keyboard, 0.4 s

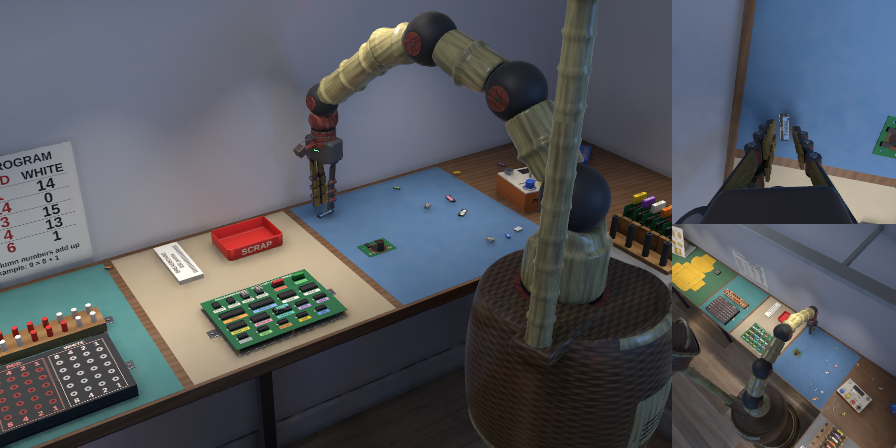R -41 944 1813, 0 100 0, 72 0 -69, 27. Base. Camera 990, -1 49 87, 100 1 0

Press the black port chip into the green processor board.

> a1 f17 s1
